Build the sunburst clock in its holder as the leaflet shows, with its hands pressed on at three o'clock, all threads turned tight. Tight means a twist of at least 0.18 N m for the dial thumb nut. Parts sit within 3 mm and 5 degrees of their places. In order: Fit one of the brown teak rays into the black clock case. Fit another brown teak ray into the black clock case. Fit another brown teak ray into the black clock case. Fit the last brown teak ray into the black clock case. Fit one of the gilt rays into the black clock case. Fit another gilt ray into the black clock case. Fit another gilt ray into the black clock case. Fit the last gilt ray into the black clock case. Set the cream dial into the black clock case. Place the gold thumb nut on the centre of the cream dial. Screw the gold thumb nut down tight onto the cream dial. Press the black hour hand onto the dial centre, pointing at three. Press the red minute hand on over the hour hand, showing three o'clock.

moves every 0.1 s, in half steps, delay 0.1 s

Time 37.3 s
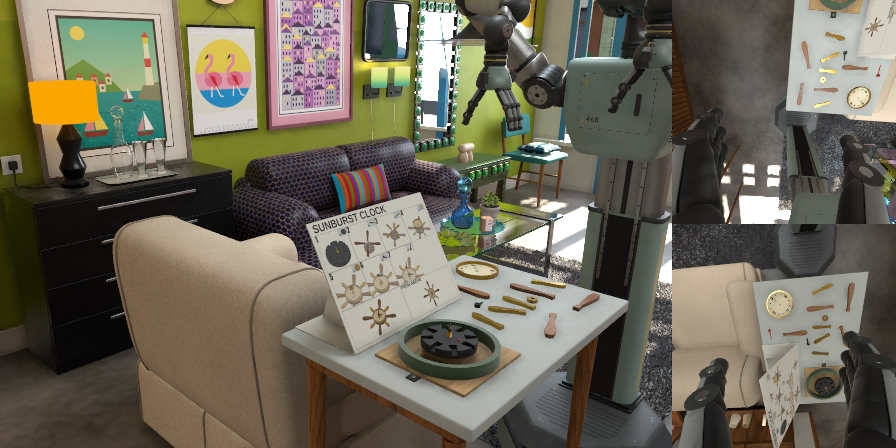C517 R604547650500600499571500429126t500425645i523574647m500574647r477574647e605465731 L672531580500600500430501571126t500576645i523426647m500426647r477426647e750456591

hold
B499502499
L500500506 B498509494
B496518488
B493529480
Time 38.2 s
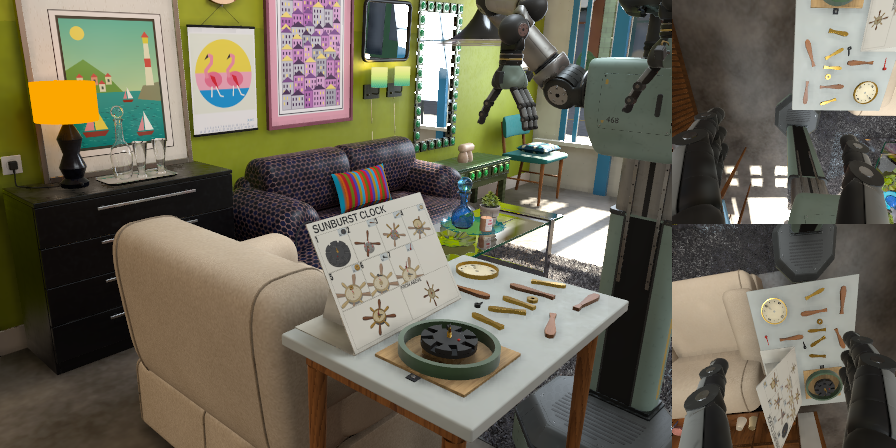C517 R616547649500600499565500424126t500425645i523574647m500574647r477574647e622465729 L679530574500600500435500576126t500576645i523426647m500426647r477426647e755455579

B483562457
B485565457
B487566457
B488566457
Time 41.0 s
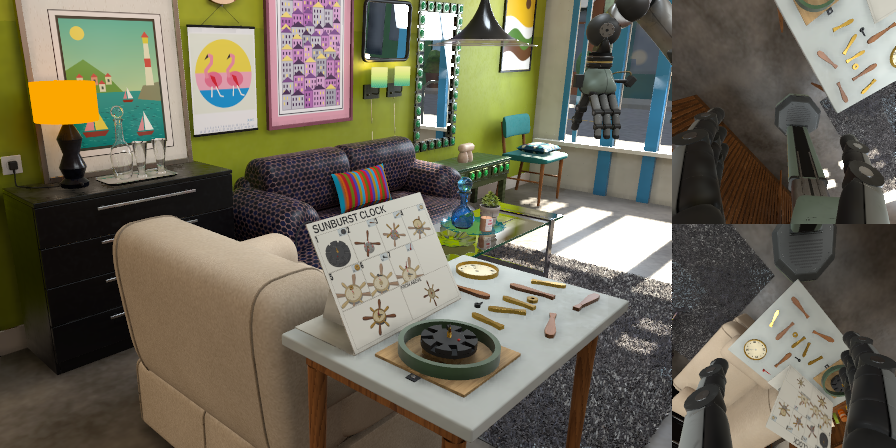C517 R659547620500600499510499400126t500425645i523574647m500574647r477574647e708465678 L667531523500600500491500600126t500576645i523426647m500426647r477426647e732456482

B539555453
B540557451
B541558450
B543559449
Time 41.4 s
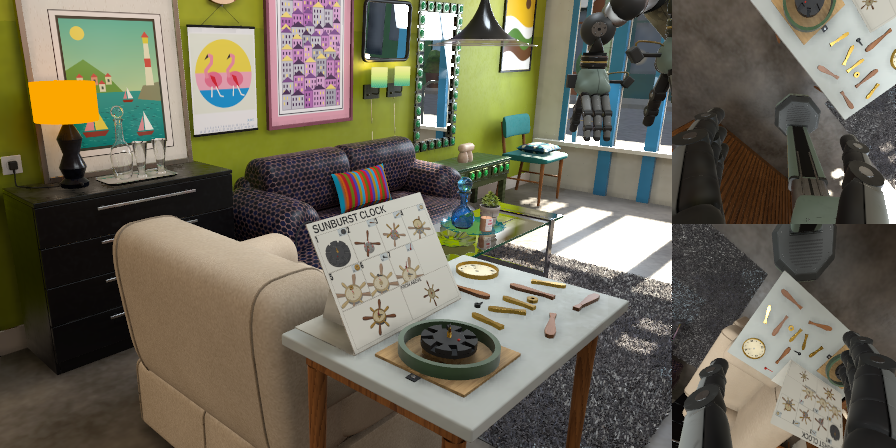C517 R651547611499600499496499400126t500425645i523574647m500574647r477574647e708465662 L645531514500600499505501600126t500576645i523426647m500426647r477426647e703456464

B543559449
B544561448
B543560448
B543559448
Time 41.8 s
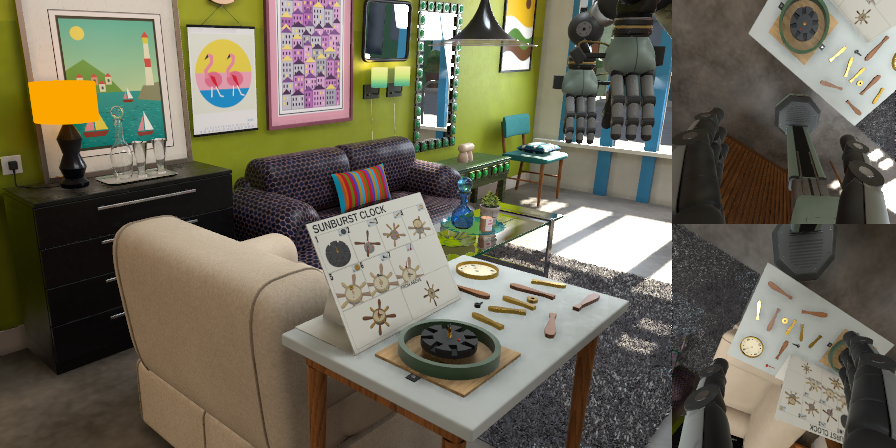C517 R640547603499600500480499402126t500425645i523574647m500574647r477574647e704465644 L619531508500600500521500598126t500576645i523426647m500426647r477426647e669456449

B542559449
B542559450
B541557451
B540555452
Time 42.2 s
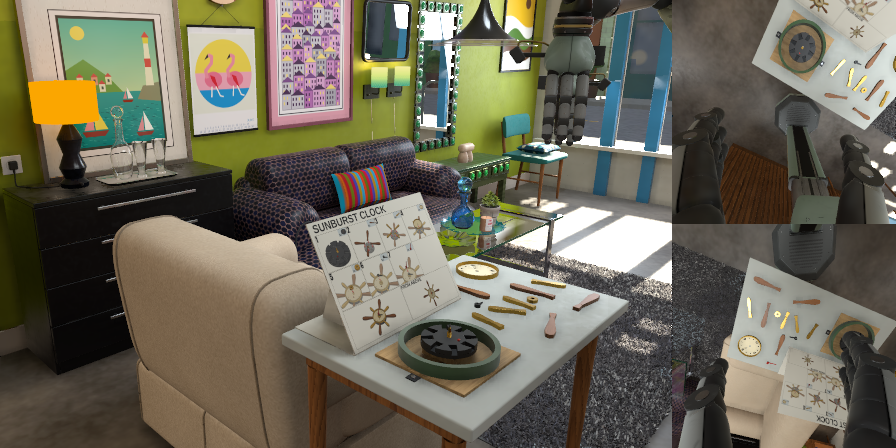C517 R629547596499600500465499406126t500425645i523574647m500574647r477574647e698465627 L594531505500600500535500594126t500576645i523426647m500426647r477426647e634456440

B536552456
B535550457
B534548458
B531544462
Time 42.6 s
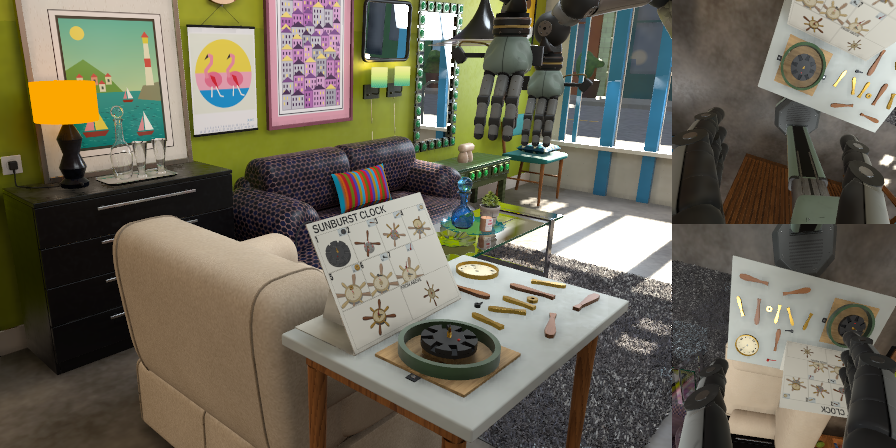C517 R617547592499600500452500412126t500425645i523574647m500574647r477574647e691465612 L570531507500600500548500588126t500576645i523426647m500426647r477426647e600456436

B528541466
B526538468
B523534471
B521531474
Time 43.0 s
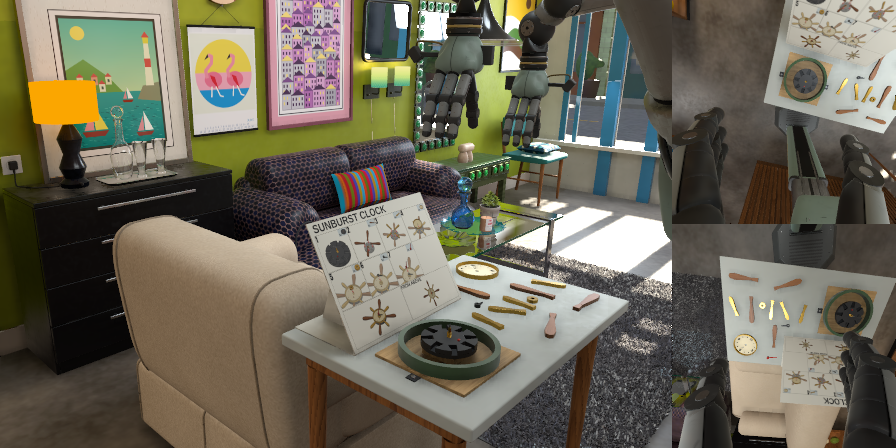C517 R608547589500600500443500418126t500425645i523574647m500574647r477574647e684465602 L551531510500600500557500582126t500576645i523426647m500426647r477426647e575456437

B518526478
B515522481
B512518485
B509513489
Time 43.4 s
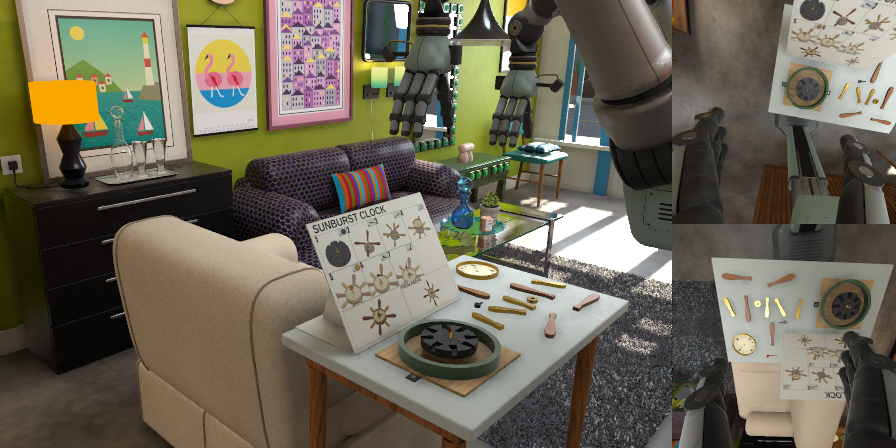C517 R602547589499600500437500422126t500425645i523574647m500574647r477574647e678465596 L540531513500600500563500578126t500576645i523426647m500426647r477426647e558456438

B505508493
hold
hold
hold
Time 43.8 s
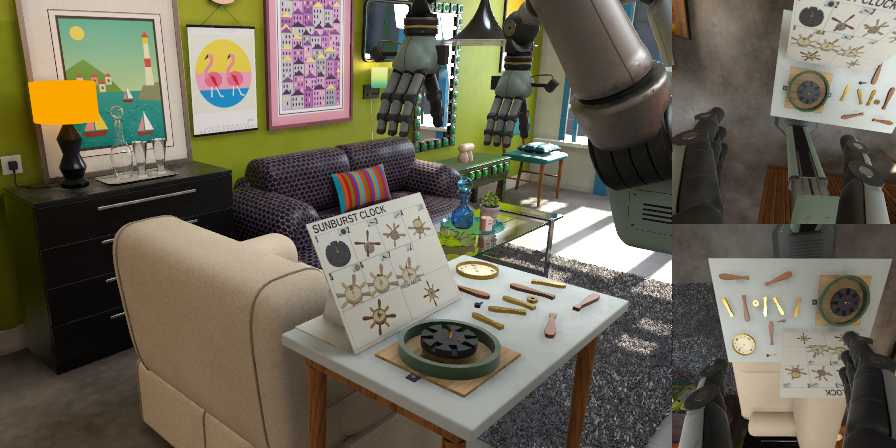C517 R600547588500600500436500424126t500425645i523574647m500574647r477574647e677465594 L536531515500600500565500576126t500576645i523426647m500426647r477426647e552456439

hold
hold
hold
hold
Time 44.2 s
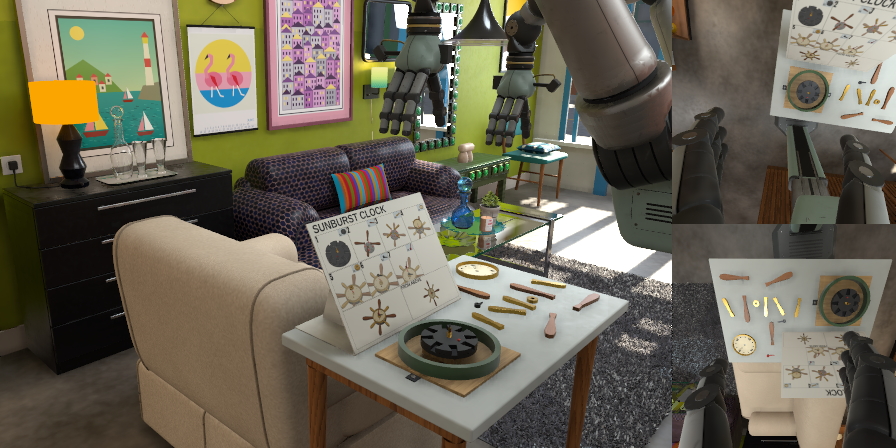C517 R601547589499600500436499423126t500425645i523574647m500574647r477574647e676465594 L537531515500600500565501576126t500576645i523426647m500426647r477426647e553456439

hold
hold
hold
hold
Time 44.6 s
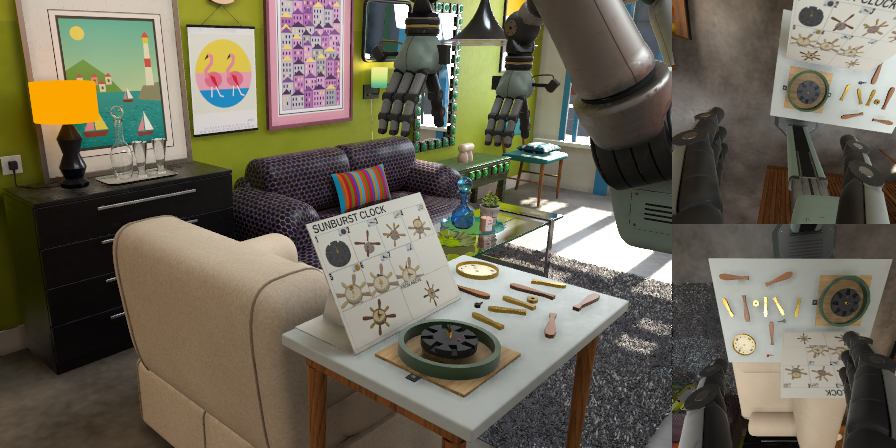C517 R600547589499600500436500423126t500425645i523574647m500574647r477574647e676465594 L537531515500600500565500576126t500576645i523426647m500426647r477426647e553456439

Ri500504499r500504499
Ri500512494r500512494
Ri500518490r500518490
Ri500519489r500519489
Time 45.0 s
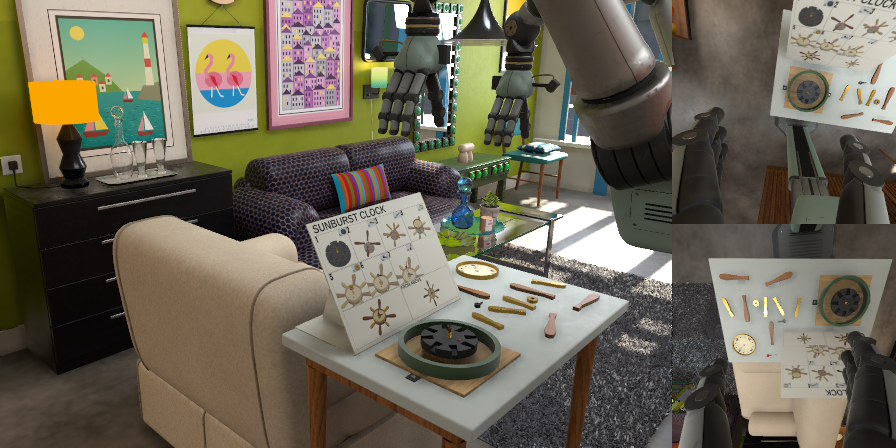C517 R600547589499600500436499423126t500425645i523580644m500574647r477580644e676465594 L537531515500600500565500576126t500576645i523426647m500426647r477426647e553456439

Ri500514491r500514491
Ri500511492r500511492
Ri500508493r500508493
hold
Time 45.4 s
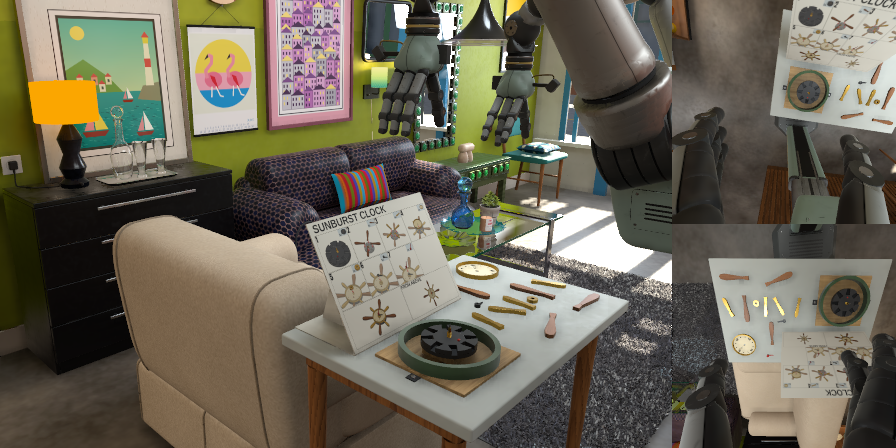C517 R600547589499600500436499423126t500424645i523598633m500574647r477598633e676465594 L537531515500600500565500576126t500576645i523426647m500426647r477426647e553456439

Rt500501500m500499500
R504504496500496500500t500505500m500496500 L494508492
R506512494500492500500t500508500m500492500 L486518484500498500500
R510528492500486500500t500510500m500490500 L470538468500496500500
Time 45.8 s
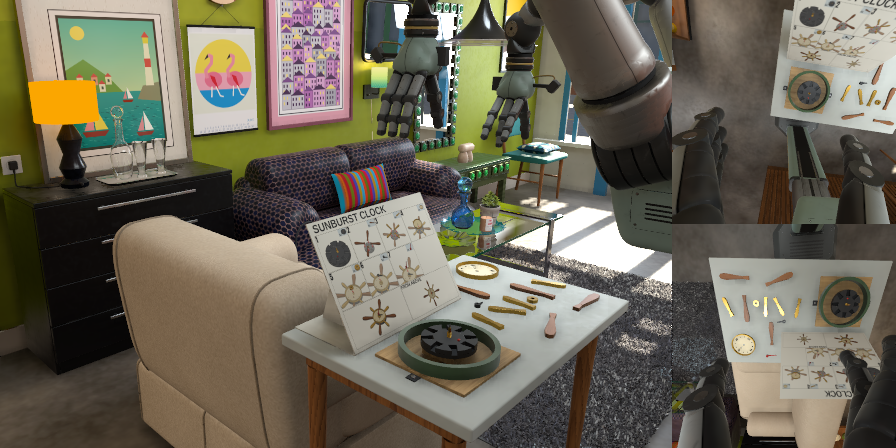C517 R601548588499600500437499423126t500426645i523602629m500572647r477602629e676465594 L536531515500600500565501576126t500576645i523426647m500426647r477426647e552457439

R514542488500476500500t500511500m500489500 L449560453500496500500
R518558484498466500500t500509500m500489500e500532532 L437574441500494500500
R520570480498460500500t500508500m500489500e499544540 L433580437500492500500
R526578480498458502500t500506499m500489499e498542536 L431584435500492500500e445564457
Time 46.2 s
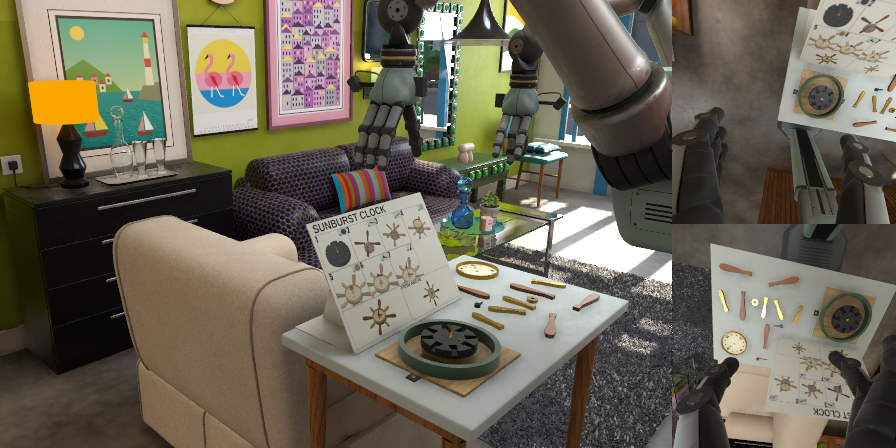C517 R604559586500600499454499411102t500439646i523602629m500558647r477602629e677469598 L524545504500600500561500579126t500576645i523426647m500426647r477426647e545463432

R528580480498456502500t500506499m500489499 L429584435500494500500
R528580480498456500500t500506499m500489497e488548536 L433578439500496502500
R526580480500456500500t500508500m500489493e484552536 L441570447500496502500
R528580480500458500500t500508500m500489489 L457552461e472548478
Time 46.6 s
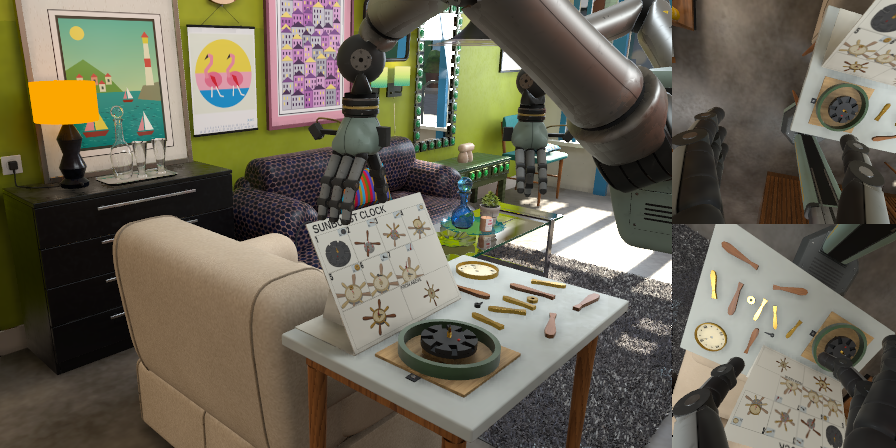C517 R609577581500600498486498401082t500445645i523602629m500544645r477602629e676479606 L509564491501600500558500581126t500576645i523426647m500426647r477426647e535476423

R528580480498458500500t500509499m500489487e480554532 L472534472e476540486
R528580482498456500500t500509496m500490490e480562532 L484518484
R528582482498456500500t500509493m500490495e476562528 L494506494
R528580482498456502500t500509490m500497498e476566524 L502500498
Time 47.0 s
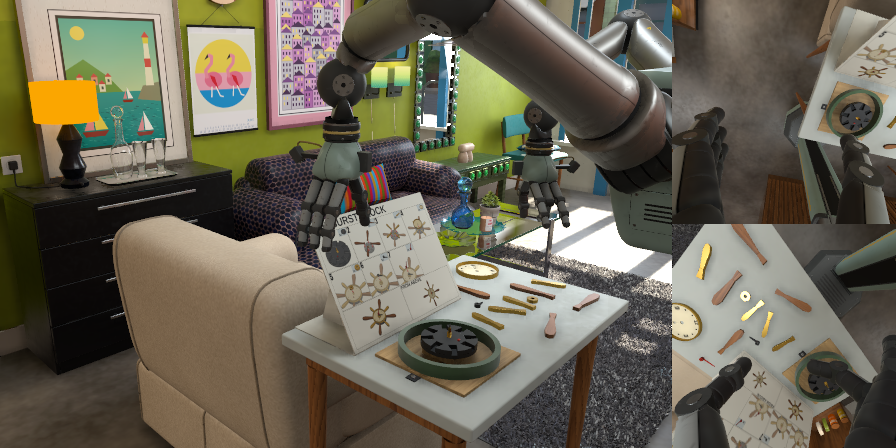C517 R614595577501600497518497402058t500455643i523602629m500530632r477602629e672490613 L502571486501600500557499582126t500576645i523426647m500426647r477426647e531484419

R526582482498454502500t500510487m500497499e476564522
R524578482500454500500t500510490m500497500e476570522
R524578482500454500500t500509493m500497500e476572518
R524580482500454500500t500508497e476572514
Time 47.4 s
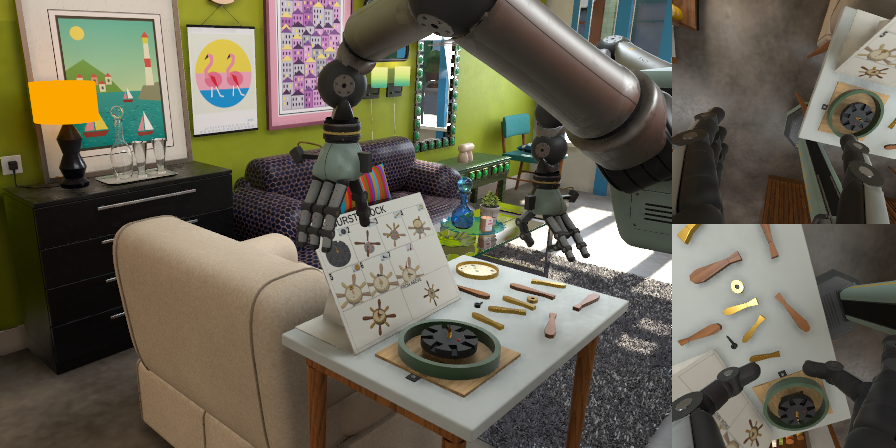C517 R619613573502600497551496414041t500467630i523602629m500526631r477602629e667505618 L502571486500600500557500582126t500576645i523426647m500426647r477426647e531484419

R522580484500454500500t500498503i500499501m500495498r500499501e478576510
R522580484498456500500t500494503i500501500m500499500r500501500e482572506
R522582484498456500500t500497500e488580504
R520578484500458500500t500501499m500502501e492576502 Le498502506
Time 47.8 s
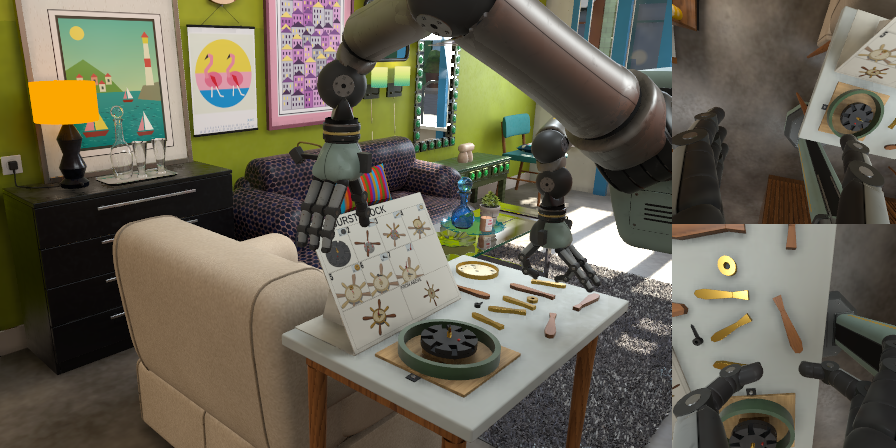C517 R624631570504600497577495437038t500468631i523603629m500523630r477603629e662521620 L502571486500600500557500582126t500576645i523426647m500426647r477426647e531484419

R518572486500464500500t500503498
R514560490500472500500e494554496
R508546494500484502500t500503499e508548498
R506532496500492502500t500504499i500499501m500497499r500499501e510536498
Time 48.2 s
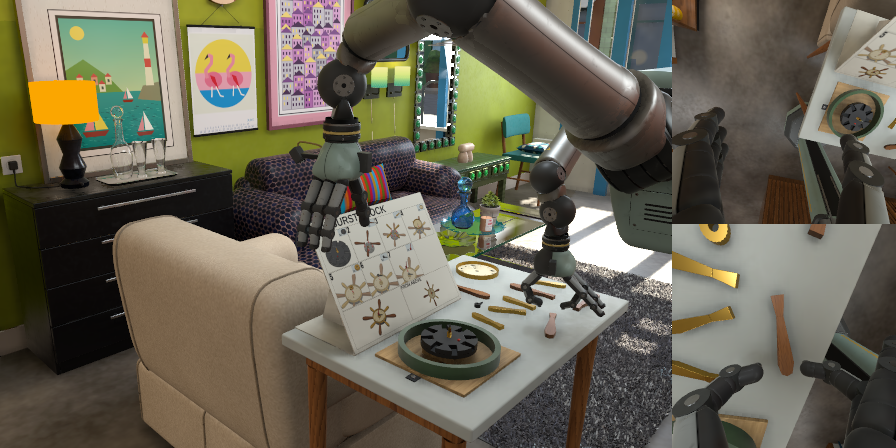C517 R627645568505600498590494456037t500469629i523603629m500524631r477603629e660535620 L502571486500600500557500582126t500576645i523426647m500426647r477426647e531484419

R504520498t500509497i500497503m500489495r500497503
R502510500t500503500i500499500m500501500r500499500
R500504500m500503501
hold
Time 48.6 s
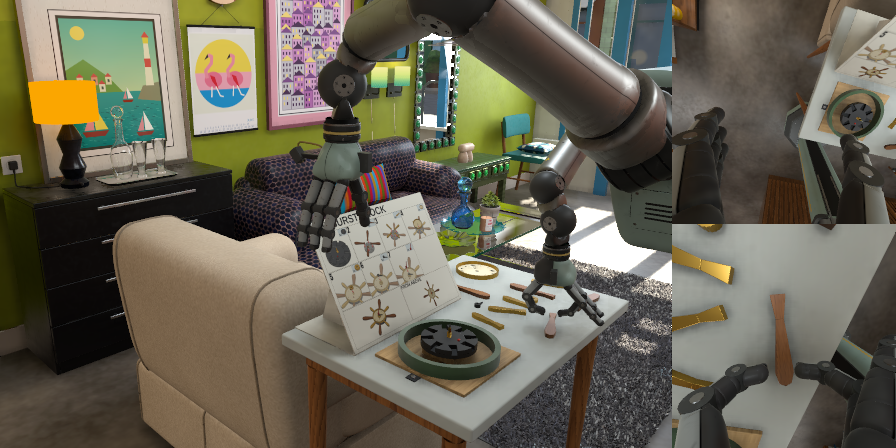C517 R627651567505600498591495460027t500475628i523601631m500520629r477601631e661541619 L502571486500600500557500582126t500576645i523426647m500426647r477426647e530484419

Ri500504496r500504496
Ri500504496r500504496
Ri500504496r500504496
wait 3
R504498500i500504496r500504496 L504496498
hold
hold
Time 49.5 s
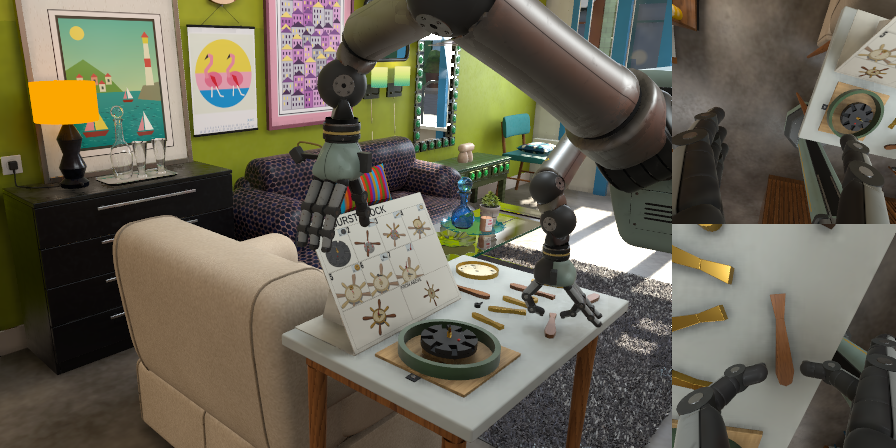C517 R627651567505600498591495459033t500474629i523598633m500524630r477598633e661541619 L502571486500600500557500582126t500576645i523426647m500426647r477426647e530484419

hold
R504518500i500504496r500504496
R506536502
R506538502r500506494
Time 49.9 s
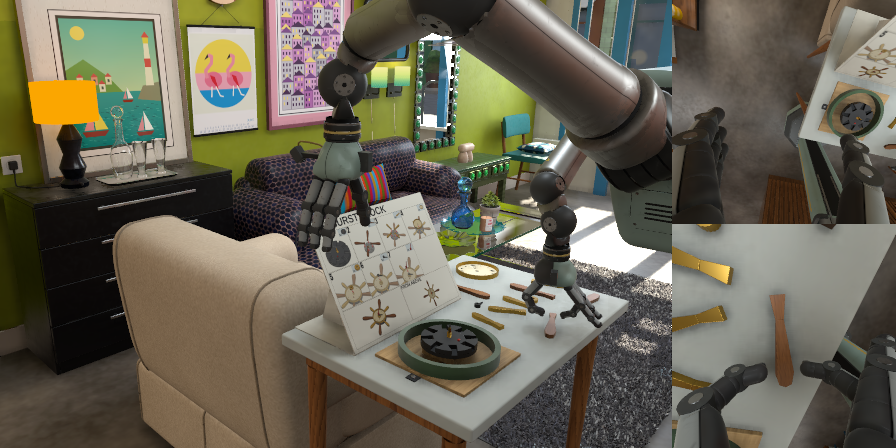C517 R627652567504600498591495459033t500474629i523598633m500524630r477598633e661542619 L502570486500600500557500582126t500576645i523426647m500426647r477426647e531484418

R504534502 L504498500
R504522502i500504496
R504510500r500504496
R504506498
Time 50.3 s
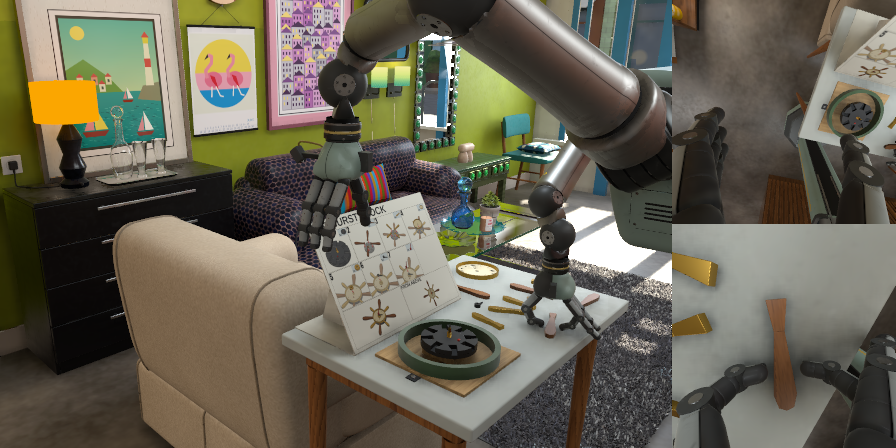C517 R628659568504600498591495459032t500474628i523598633m500524630r477599632e662546619 L503570486500600500557500582126t500576645i523426647m500426647r477426647e531484418

Rt500499502r500504496
Ri500504496r500504496
Rt500499503r500504496
hold
Rt500499504
Rt500500503i500505495m500499501
R504504498t500503502m500495500
R506502498t500503501
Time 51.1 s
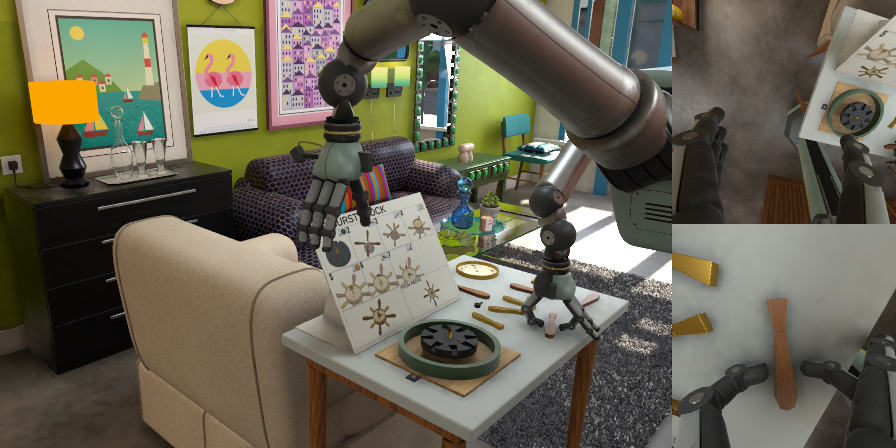C517 R628659568504600499591496459031t500475628i523597634m500524631r477598633e662546619 L502570486500600500557500582126t500576645i523426647m500426647r477426647e530484419

Rt500503501m500495500
Rt500503501m500495500
Rm500495500
Rt500503501m500495500
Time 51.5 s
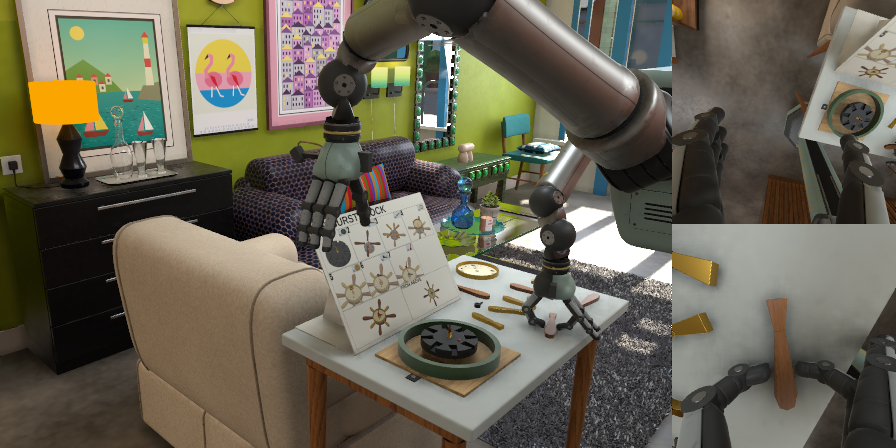C517 R628659568504600499591496459023t500478628i523598634m500518631r477598633e662546619 L502570486500600500557500582126t500576645i523426647m500426647r477426647e531484419

Rt500503501m500495500
Rt500503501m500495500
Rt500504501m500499500
Rt500501500i500504496m500498498r500503497
Ri500502498m500497498r500501499
Rt500501500i500501500m500495498r500499500
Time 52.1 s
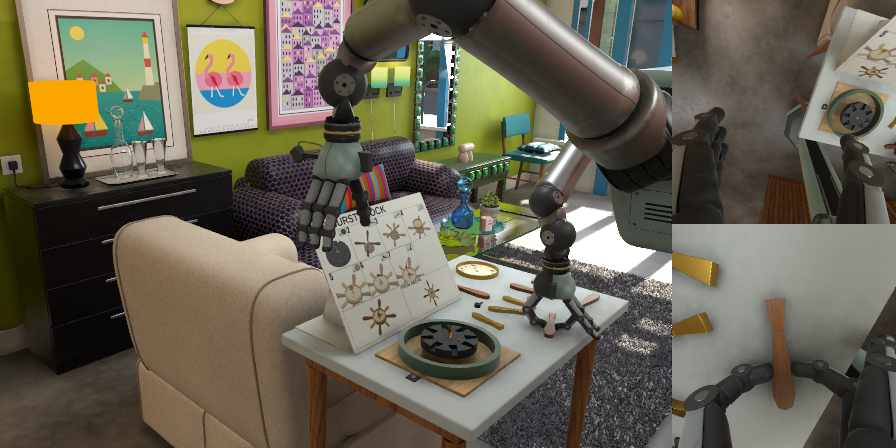C517 R628659568504600499591496459016t500480628i523598634m500514631r477598633e662546619 L502570486500600500557500582126t500576645i523426647m500426647r477426647e531484418

R504500498
R504490500i500500499m500496499r500501500
R502478500498502498500i500498501
R488460496498514500500t500502499i500495503r500502498
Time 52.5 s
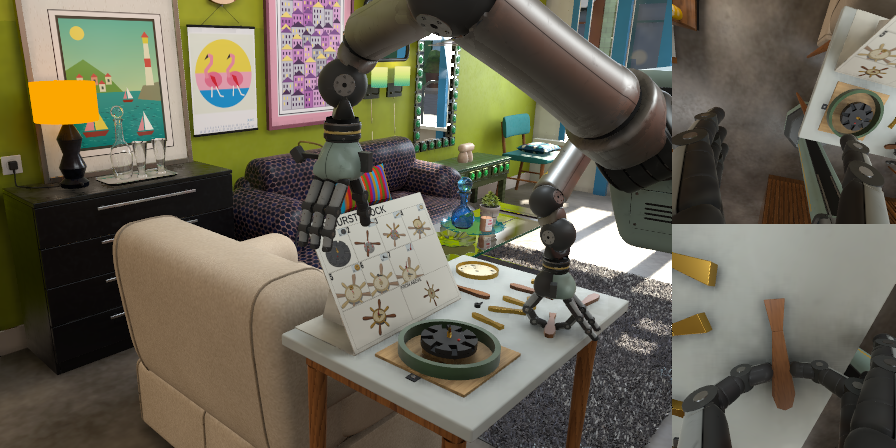C517 R628658568504600498591495460016t500480629i523597634m500513631r477594637e662546619 L502570486500600500557500582126t500576645i523426647m500426647r477426647e530484419

R470446492500526500500i500495503r500499500
R444444487500544498500i500496503r500497502
R422452483498560498500r500496503e440476489
R406460483498568500500e434482483
